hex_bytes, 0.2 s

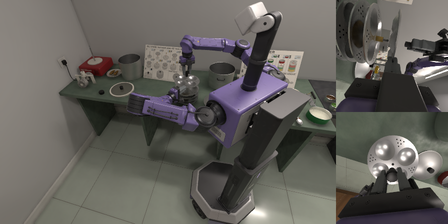R 95 623 1045, 0 100 0, 97 0 26, 30. L 69 693 959, 67 1 74, 0 -100 0, 3. Base. Camera 871, -4 69 72, 100 6 0

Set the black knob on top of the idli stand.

800800800800800800FFB7FC7977D8800800800FFF800800800
